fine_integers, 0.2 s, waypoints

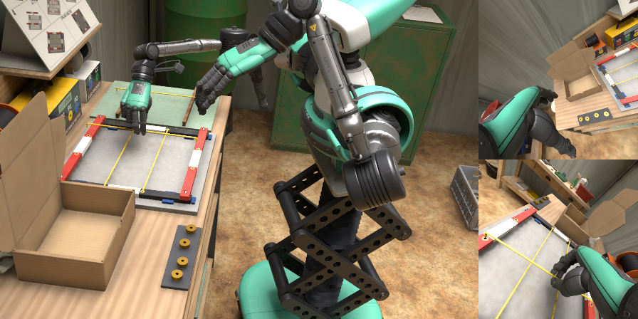R 577 -138 942, 3 6 -100, 27 96 7, 1, tips 15 38 124, 23 54 126, 7 54 125, -10 41 61, -22 40 56. L 413 323 1268, 0 0 -100, -100 0 0, 96, tips 15 12 123, 21 -106 124, 4 -106 125, -13 -107 122, -28 -104 102. Base. Camera 589 1151 1701, -20 -81 -55, -98 18 9
57732,-13818,94235,4334,30938,1053,131,1546,3781,12423,2349,5393,12590,661,5432,12533,-1002,4103,6144,-2181,3997,5561,41285,32312,126800,22215,-22207,40,9600,1502,1201,12308,2111,-10566,12423,398,-10620,12530,-1255,-10691,12154,-2814,-10439,10221,0,0,0

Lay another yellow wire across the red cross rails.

58826,-8761,94196,4349,30882,1090,0,1535,4139,12386,2306,5202,12526,631,5314,12487,-1009,4118,6131,-2155,3994,5550,41268,32326,126788,22210,-22205,48,9600,1502,1201,12308,2111,-10566,12423,398,-10620,12530,-1255,-10691,12154,-2814,-10439,10221,9,-6,0
